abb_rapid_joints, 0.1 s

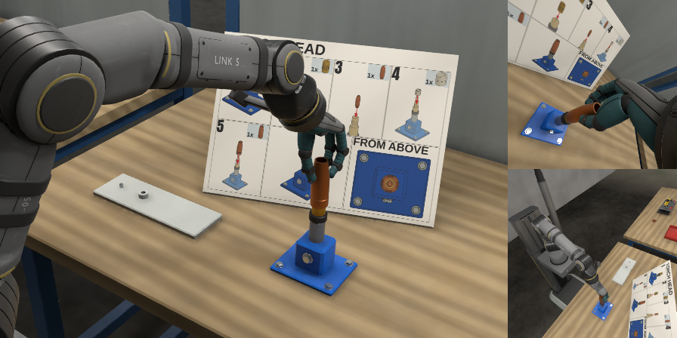R joints 43 18 35 95 -24 35 16, 556 -123 179, -2 -5 -100, 97 -25 0, 19, tips 13 23 104, 20 54 105, 6 55 105. Torso joints 530. Base. Camera -166 -500 660, 71 49 -51, 57 -82 2
MoveAbsJ [43.3,18.4,34.8,94.8,-24.1,34.8,16.0], vmax, fine, tool0;
g_MoveTo 19.1;
Set_thumb [13.0,23.1,104.3];
Set_index [20.0,54.4,104.7];
Set_middle [5.5,55.2,105.3];
Set_torso [530.3];
Set_base [0.0,0.0,0.0];

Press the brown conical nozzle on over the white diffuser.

MoveAbsJ [43.0,18.9,34.6,94.8,-24.6,34.5,16.3], vmax, fine, tool0;
g_MoveTo 3.1;
Set_thumb [16.0,54.1,91.3];
Set_index [18.0,40.4,99.7];
Set_middle [4.5,39.3,98.3];
Set_base [0.1,-0.1,0.0];
